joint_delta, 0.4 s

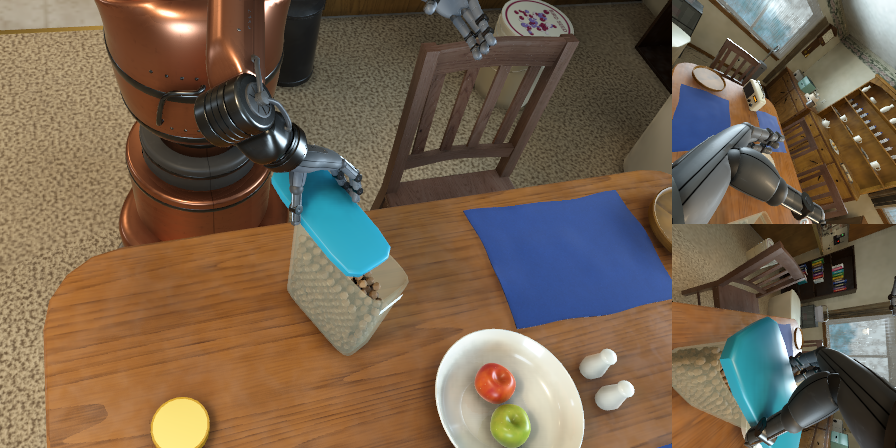R joints -42 84 -78 58 -77 -83 41, 617 91 1073, 41 16 -90, -37 93 -1, 81, tips 12 -8 104, 17 89 104, 4 86 105, -11 81 102. L joints -24 3 -27 135 26 -46 75, 518 270 1292, 96 -28 4, -28 -88 38, 81, tips 13 10 103, 18 -89 104, 3 -89 105, -11 -90 102. Torso joints 210. Camera 1055 -130 1747, -49 28 -82, 27 95 16

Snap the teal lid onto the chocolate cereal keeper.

R504516515438495503525488t500511502i500494502m500496500r500499500 L500499500501500500500500
